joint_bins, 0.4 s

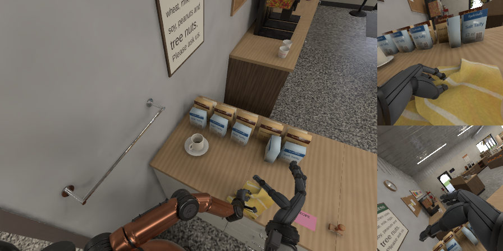R joints -10 -27 -5 125 -29 -11 94, 417 -208 700, 69 72 5, 71 -69 10, 81, tips 13 -10 103, 18 89 104, 3 90 105, -11 90 102. L joints -23 98 13 58 48 -44 -9, 598 -210 18, 36 -49 -80, -86 -51 -8, 0, tips 15 -37 102, 25 -49 105, 1 -48 104, -8 -37 46. Torso joints 276. Camera 153 -142 1147, 52 35 -78, 49 -87 -6

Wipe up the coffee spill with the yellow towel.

127 128 127 128 128 128 128 255 128 128 128 128 128 128 128 128 128 128 128 128 120 118 131 176 115 96 161 0 128 128 128 128 128 128 128 128 128 128 128 128 128
